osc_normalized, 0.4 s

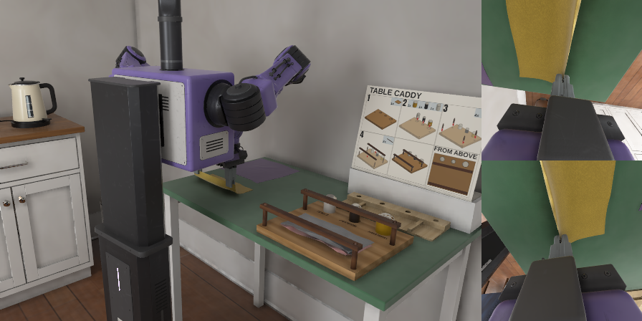R 343 44 45, 0 0 -100, 99 -14 0, 2. L 367 241 44, 0 0 -100, -99 14 0, 2. Base. Camera -708 -903 567, 73 62 -29, 65 -76 1

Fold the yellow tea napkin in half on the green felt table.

[-0.147, 0.020, -0.114, -0.001, -0.001, 0.011, 0.93, -0.148, 0.019, -0.114, 0.000, 0.000, 0.000, 0.94, 0.000, 0.000, 0.000]
